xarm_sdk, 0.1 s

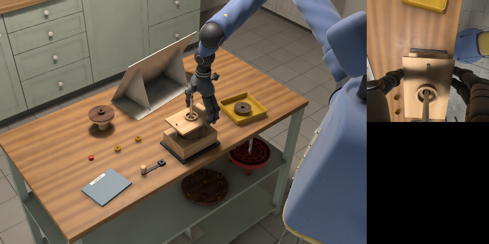R 627 -164 999, 2 2 -100, -92 38 -1, 110, tips 0 -67 177, 15 66 178, -15 66 179. Camera 24 1093 2122, 36 -67 -64, -87 -49 1
arm.set_servo_cartesian([627.3, -163.5, 999.0, -179.6, 1.6, -112.3])
arm.set_gripper_position(614)
arm.move_thumb(0.0, -66.9, 177.2)
arm.move_index(15.2, 65.6, 178.5)
arm.move_middle(-15.2, 65.6, 178.6)

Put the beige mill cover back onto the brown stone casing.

arm.set_servo_cartesian([627.5, -162.9, 1000.6, -179.6, 1.6, -112.7])
arm.set_gripper_position(619)
arm.move_thumb(0.0, -68.5, 177.2)
arm.move_index(15.2, 67.1, 178.5)
arm.move_middle(-15.2, 67.2, 178.6)
